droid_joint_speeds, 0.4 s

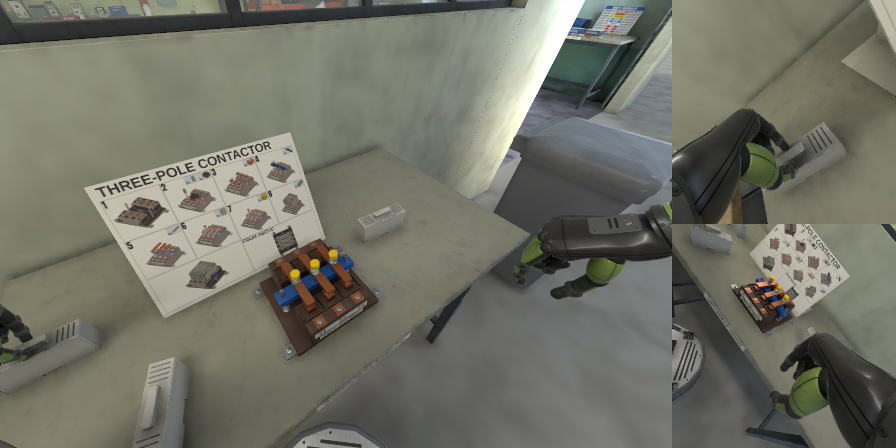R joints 129 88 -111 125 118 -71 -27, 334 -276 213, 0 0 -100, 43 90 0, 18, tips 15 24 124, 15 70 125, 6 44 74, -10 40 66, -21 39 60. L joints 61 131 -89 128 56 -35 60, 215 566 82, 0 1 -100, -78 -62 -1, 9, tips 15 -30 125, 15 -64 126, 6 -43 74, -10 -41 66, -22 -39 59. Torso joints 412. Base. Camera 101 8 535, 72 7 -69, 9 -100 0

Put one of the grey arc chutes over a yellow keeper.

[0.00, 0.00, 0.00, 0.00, 0.00, 0.00, 0.00, 0.81, 0.000, 0.000, 0.000, 0.000, 0.000, 0.000, 0.000, 0.000, 0.000, 0.000, 0.000, 0.000, 0.000, 0.000, 0.000, 0.00, 0.00, 0.00, 0.00, 0.00, 0.00, 0.00, 1.00, 0.000, -0.006, -0.001, 0.003, 0.019, -0.001, 0.000, 0.000, 0.000, 0.000, 0.000, 0.000, 0.000, 0.000, 0.000, 0.000, 0.000, 0.000, 0.000]
